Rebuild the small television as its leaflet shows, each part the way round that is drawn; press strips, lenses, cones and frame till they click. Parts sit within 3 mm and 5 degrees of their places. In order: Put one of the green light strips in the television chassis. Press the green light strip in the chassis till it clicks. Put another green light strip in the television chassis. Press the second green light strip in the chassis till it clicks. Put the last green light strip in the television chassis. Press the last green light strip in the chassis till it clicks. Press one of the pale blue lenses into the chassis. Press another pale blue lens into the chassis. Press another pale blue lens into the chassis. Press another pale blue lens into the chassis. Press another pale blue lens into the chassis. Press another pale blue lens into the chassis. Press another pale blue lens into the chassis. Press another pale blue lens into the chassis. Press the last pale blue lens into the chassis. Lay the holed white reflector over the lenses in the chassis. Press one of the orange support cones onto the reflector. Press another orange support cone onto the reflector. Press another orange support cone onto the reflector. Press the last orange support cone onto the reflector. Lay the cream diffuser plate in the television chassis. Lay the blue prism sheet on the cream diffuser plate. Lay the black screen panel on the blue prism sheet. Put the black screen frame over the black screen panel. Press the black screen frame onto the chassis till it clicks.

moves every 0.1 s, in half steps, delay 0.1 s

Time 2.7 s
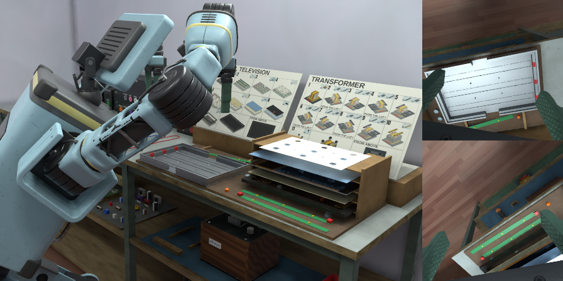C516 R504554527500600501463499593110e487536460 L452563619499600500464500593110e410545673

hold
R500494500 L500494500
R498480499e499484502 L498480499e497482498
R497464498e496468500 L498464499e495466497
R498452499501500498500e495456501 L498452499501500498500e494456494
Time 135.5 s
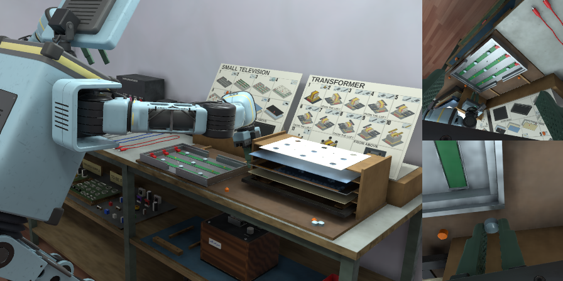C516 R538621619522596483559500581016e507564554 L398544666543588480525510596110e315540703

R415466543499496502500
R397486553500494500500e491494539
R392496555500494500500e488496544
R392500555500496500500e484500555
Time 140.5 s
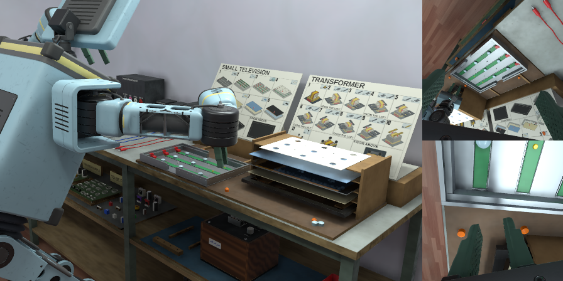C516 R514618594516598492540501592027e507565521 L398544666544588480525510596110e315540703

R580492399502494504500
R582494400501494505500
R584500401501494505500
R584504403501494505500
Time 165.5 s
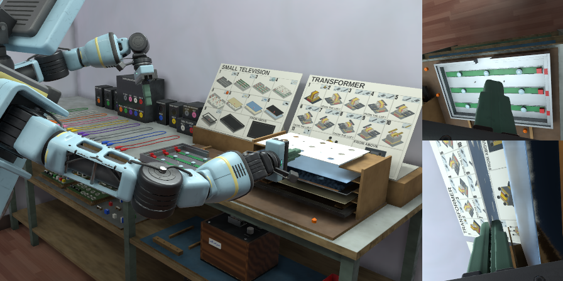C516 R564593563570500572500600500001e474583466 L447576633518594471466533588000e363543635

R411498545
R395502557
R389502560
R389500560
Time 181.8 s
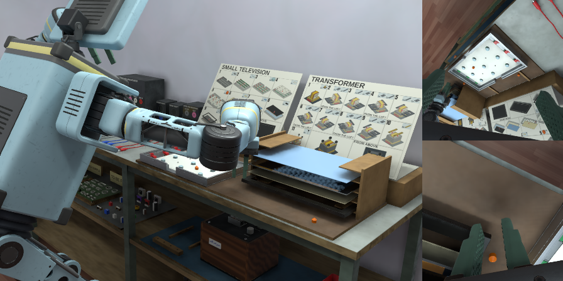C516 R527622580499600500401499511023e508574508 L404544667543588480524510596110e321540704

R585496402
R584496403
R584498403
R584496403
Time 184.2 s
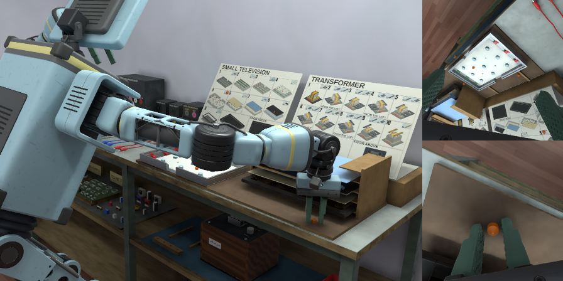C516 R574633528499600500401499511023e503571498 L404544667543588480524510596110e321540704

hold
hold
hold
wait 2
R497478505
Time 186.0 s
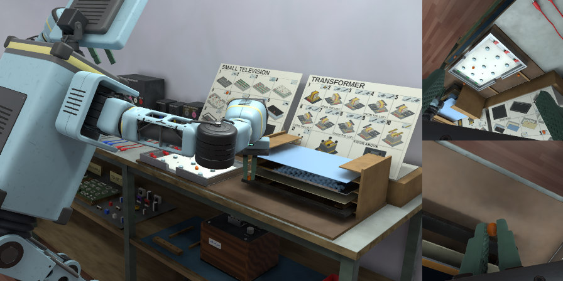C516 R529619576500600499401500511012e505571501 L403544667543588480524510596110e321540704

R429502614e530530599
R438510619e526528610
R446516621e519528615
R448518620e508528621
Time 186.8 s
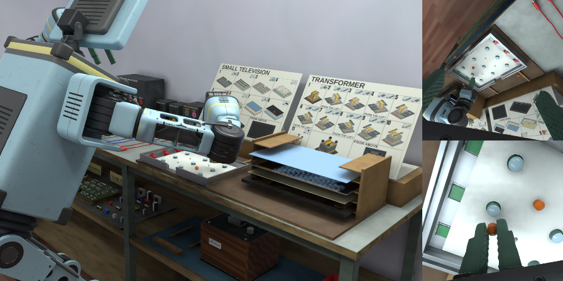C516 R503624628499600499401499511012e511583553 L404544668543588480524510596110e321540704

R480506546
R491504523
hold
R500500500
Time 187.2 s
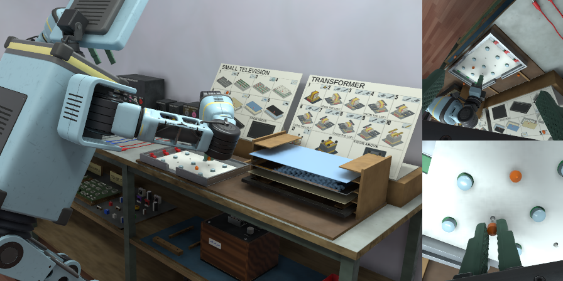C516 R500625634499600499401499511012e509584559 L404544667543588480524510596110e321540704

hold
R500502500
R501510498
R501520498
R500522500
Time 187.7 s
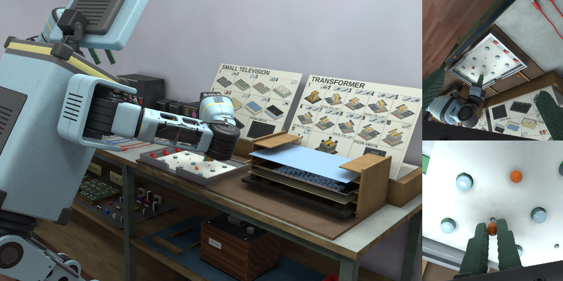C516 R500627634499600500401499511012e509585559 L404544667543588480524510596110e321540704

R500520500
R500518500
R500520500
R500520500
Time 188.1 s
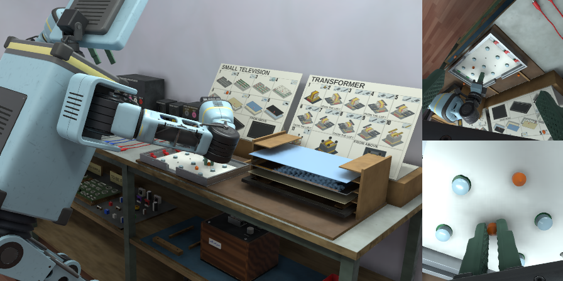C516 R500630634499600500401499511012e509586558 L403544667543588480524510596110e321540704

R502526501
R502528501
hold
hold
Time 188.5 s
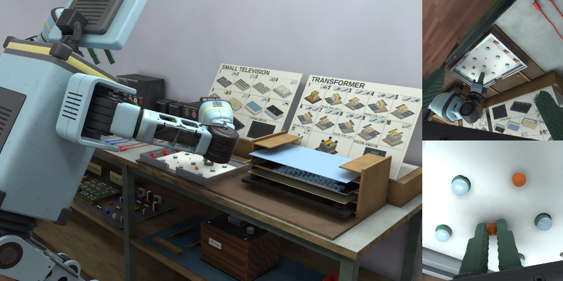C516 R500631634499600500401499511012e508587558 L403544667543588480524510596110e321540704

R502514501
R502502501497500501510
R502500501499500502508
R500498500
hold
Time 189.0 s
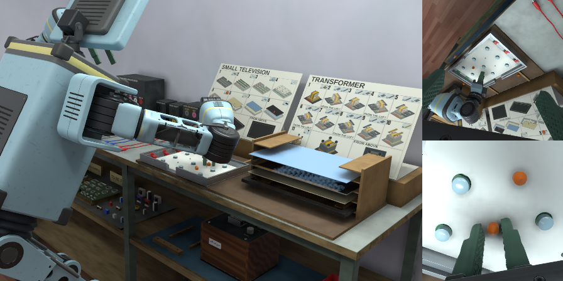C516 R500631635499600499401499510020e509587559 L404544668543588480524510596110e321540704

R500494500
R501478503
R498462511500496500503
R495466541500480500500
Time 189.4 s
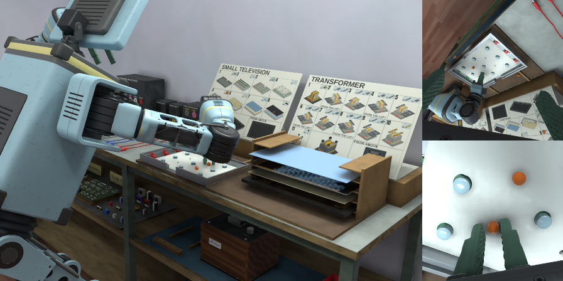C516 R500629634499600499401499511020e509586559 L404544667543588480524510596110e321540704

R492478574500464500500
R488486600501454498500
R488488609501448498500e459466601
R487490610500446500500
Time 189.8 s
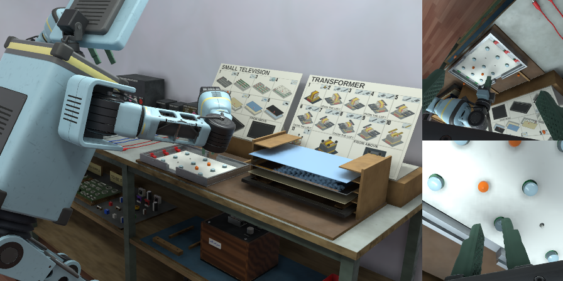C516 R498623652499600499402498482023e502579579 L404544668543588480524510597110e321540704

R489488610501448498500
R489492598501452498500
R491492583501460498500
R494494561501470498500
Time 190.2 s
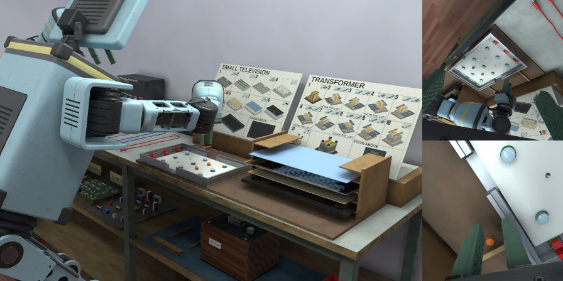C516 R496621671498600499413498451023e491574595 L404544668543588480524510596110e321540704

R496496542503480499500
R500498521
hold
hold
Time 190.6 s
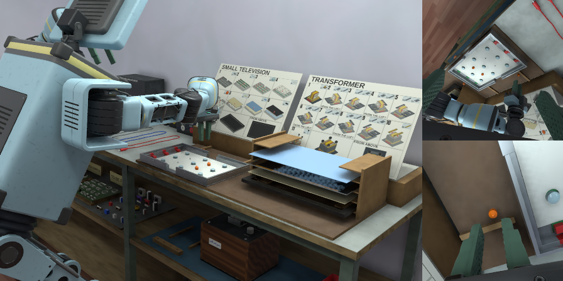C516 R495620681498600499422498438023e480569606 L403544667543588480524510596110e321540704

hold
R500522500
R497542501
R497548501
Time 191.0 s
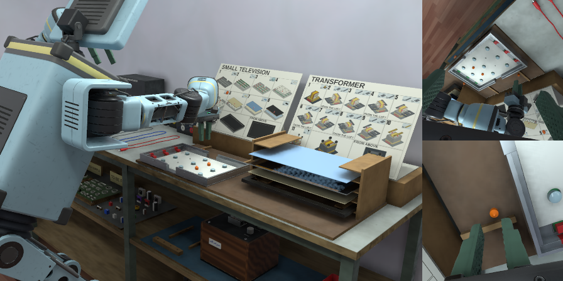C516 R495623681499600499422499438023e480571606 L403544667543588480524510596110e321540704

R499540502
R500532500
R501526498498500499500
R501516498
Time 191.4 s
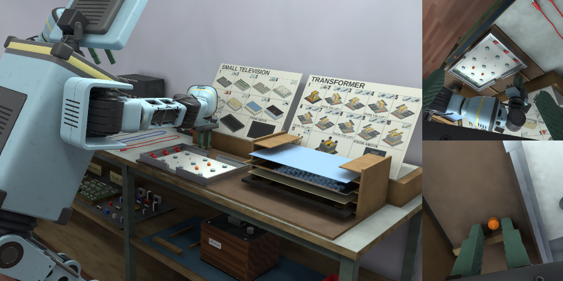C516 R494631681499600499422498438023e479575606 L403544667543588480524510596110e321540704

hold
hold
R500500500500500500484
hold
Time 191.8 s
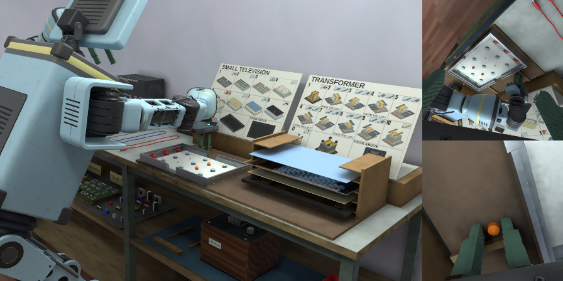C516 R494633681499600499422498438023e478575606 L404544667543588480524510596110e321540704

hold
hold
hold
hold
R498480499
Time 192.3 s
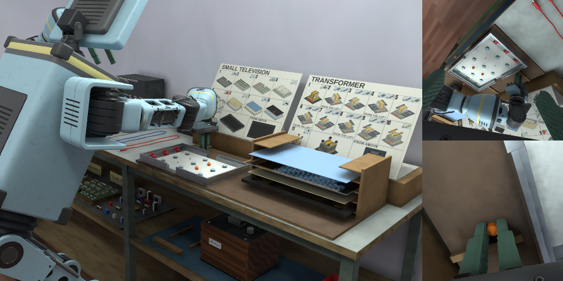C516 R495633681499600499422498438012e478575606 L404544667543588480524510596110e321540704

R496460495
R490456478
R485464459e560500449
R479476441
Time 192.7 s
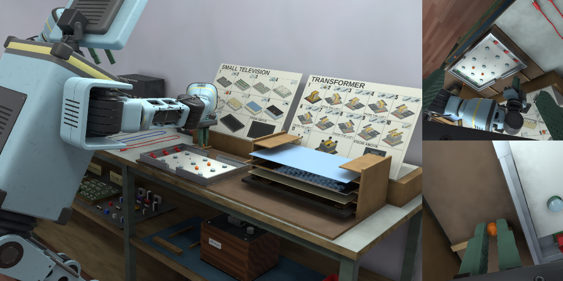C516 R493625678499600499422499438012e483574603 L403544668543588480524510596110e321540704

R470490429
R466504420
R466510420
R470512429
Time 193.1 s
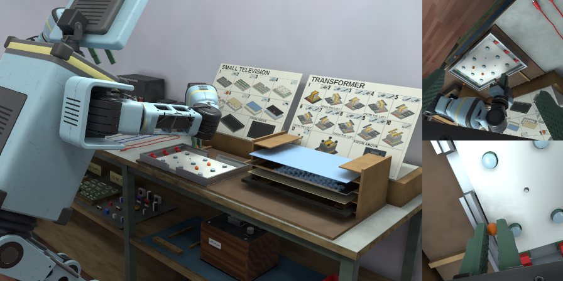C516 R487623662500600499422500438012e496578589 L404544667543588480524510596110e321540704

R476512446
R483510462e515508470
R490506481
hold
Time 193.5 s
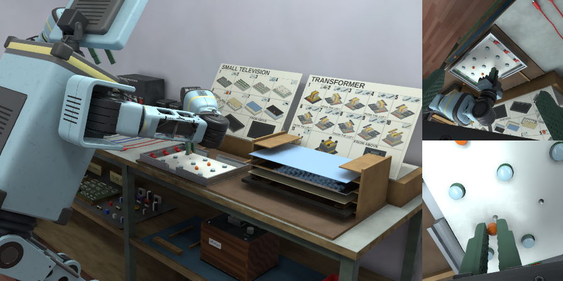C516 R482625652500600499422499438012e502582579 L404544667543588480524510596110e321540704

hold
hold
R500510500
R500520500
R500524500
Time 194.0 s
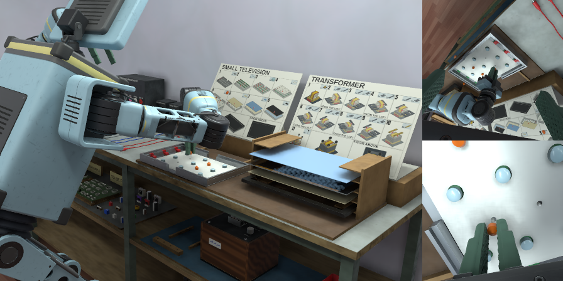C516 R482627651499600499422499438012e502583578 L403544667543588480524510596110e321540704

R500520500
R500518500
R500518500
R502522501
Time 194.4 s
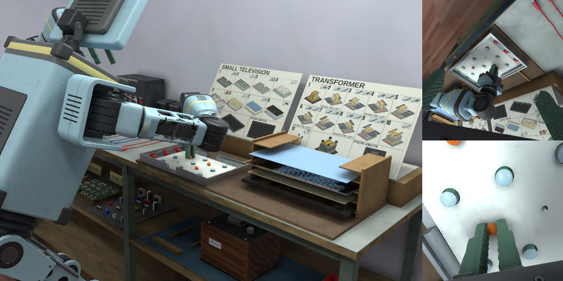C516 R482630651499600499422499438012e501584578 L403544667543588480524510596110e321540704

R502528501
hold
hold
hold
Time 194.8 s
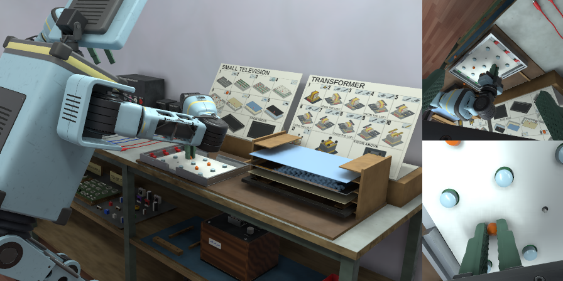C516 R482630651500600499422499438012e501585578 L403544667543588480524510596110e321540704

R502514501
R502504501500500500510
R502500501500500500508
hold
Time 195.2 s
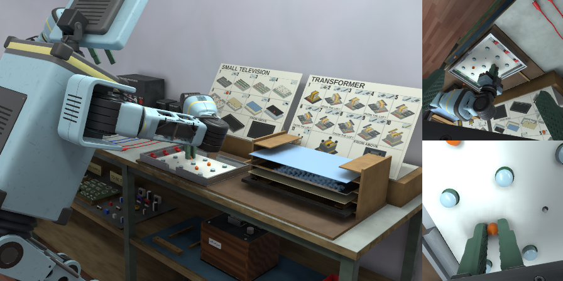C516 R482631652499600499422499438020e501585578 L404544668543588480524510596110e321540704

hold
R500496500
R501478498502502501500
R506462494502510501500
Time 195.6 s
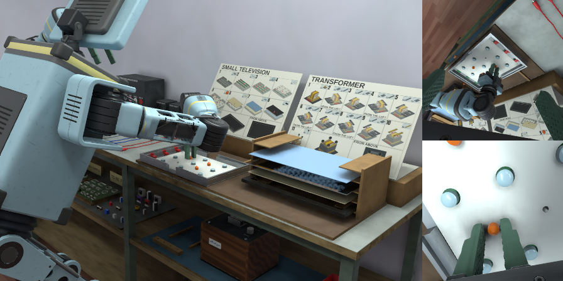C516 R483629651499600499421499438020e502584577 L404544667543588480524510596110e321540704

R517466480506530501503
R529484466508548502500
R538494459510556503500e525504441
R538496459510558503500
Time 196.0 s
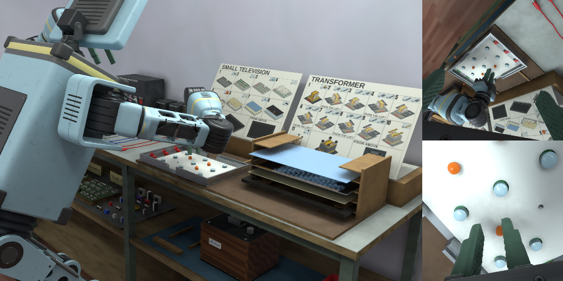C516 R487624646499600504408500460023e505584572 L403544667543588480524510596110e321540704

R535498460510558503500
R535498460509556501500
R538496459510556499500
R539498460510558499500
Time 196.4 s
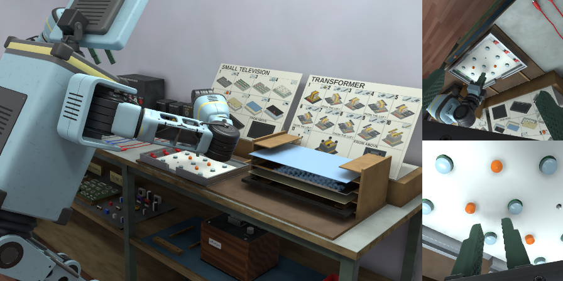C516 R495623638501599511400501502023e509585559 L403544667543588480524510596110e321540704

R539498460510558499500
R538496459509558496500
R539496458509558496500
R540496459509556496500e505494452
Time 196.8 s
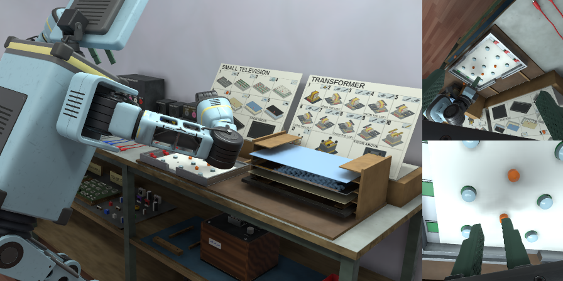C516 R503622629510598517411501545023e511586547 L404544667543588480524510596110e321540704

R540498459507556495500
R540498456507558492500
R540498456505558491500
R540494456505558491500
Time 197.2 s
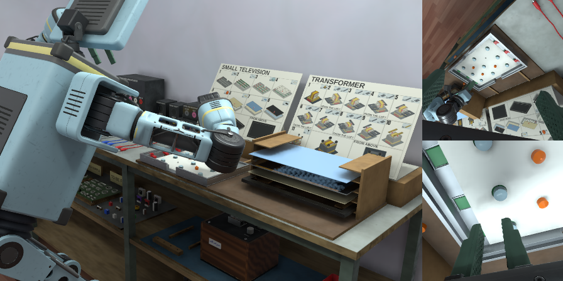C516 R512622619522596515438501578023e511586537 L404544667543588480524510596110e321540704

R539496453505558491500
R539496453503558490500
R538496455503556490500
R538496455502556489500e500494484
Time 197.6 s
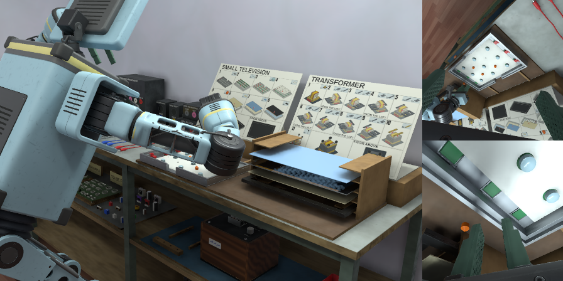C516 R521621610533594506477502597023e511586532 L404544667543588480524510596110e321540704

R533498459501548491500
R525498468501538494500
R515500483500522496500
hold
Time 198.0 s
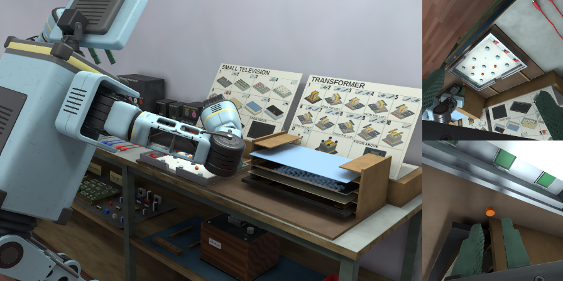C516 R527620602539592495510501599023e511585529 L404544667543588480524510596110e321540704

hold
hold
R508518498
R515536497
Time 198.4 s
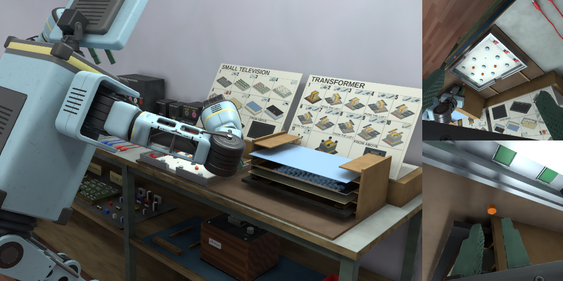C516 R528620602540592495511501599023e511585529 L403544667543588480524510596110e321540704

R518542497502500501500
R517536498
R514530499
R510526499
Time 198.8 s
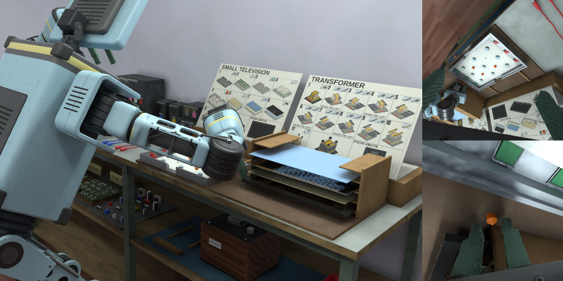C516 R531629601539592495511500599023e510588527 L404544667543588480524510596110e321540704

R505514499
hold
R500500500
R499500502500500500484
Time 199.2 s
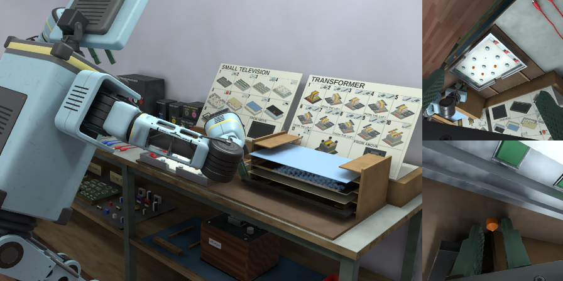C516 R532631601539592495511500599023e509589527 L404544667543588480524510596110e321540704

hold
R500500500
hold
hold
hold
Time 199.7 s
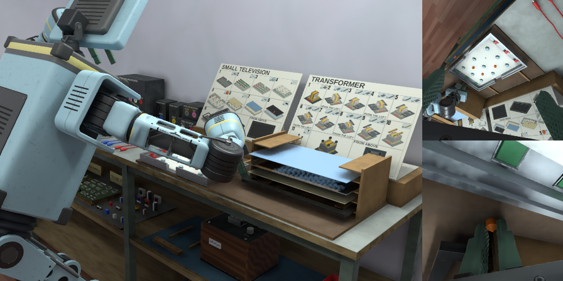C516 R532632601539592495511500599012e509589527 L404544667543588480524510596110e321540704

R489480503
R474458508
R452448527e509484536
R430454545e513474556
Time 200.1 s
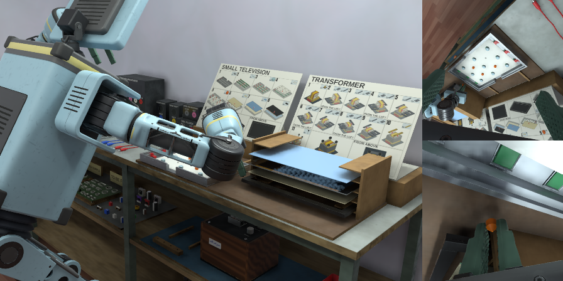C516 R527624604539592496511500599012e510587530 L404544667543588480524510596110e321540704

R411474561e513466577
R398496572e509460591
R392506574e502454603
R391508575e494450610
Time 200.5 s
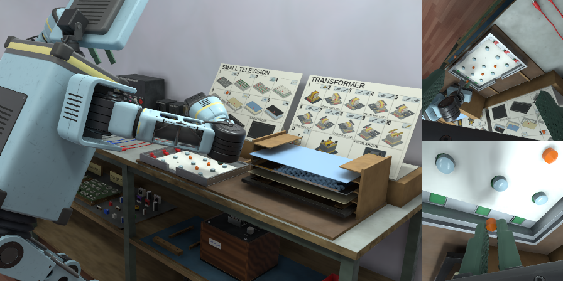C516 R508621616540592495511501599012e512581544 L404544667543588480524510596110e321540704

R391508575e484442615
R392510574e472438616
R403508566e464440606
R416506557e457456593
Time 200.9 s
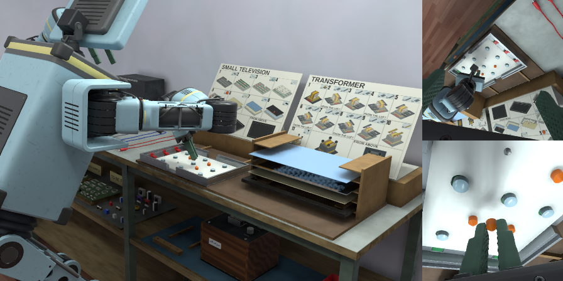C516 R483623633540591495511501599012e506566574 L404544667543588480524510596110e321540704

R436506542e463484567
R458504529
R480504514
hold
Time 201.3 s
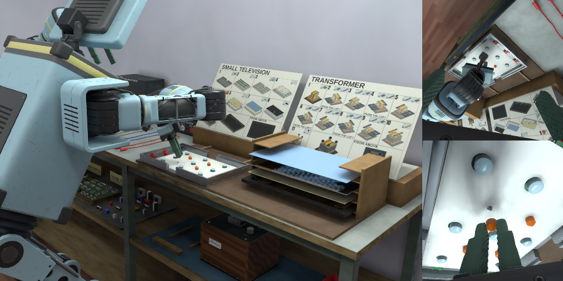C516 R473624640540592495511501599012e501564584 L403544667543588480524510596110e321540704

hold
hold
R500510500
R500520500
R500524500
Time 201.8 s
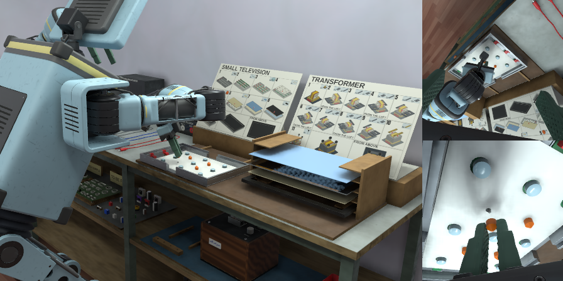C516 R473625640540592495511501599012e501564584 L403544667543588480524510596110e321540704

R500520500
R500518500
R500518500
R500522500
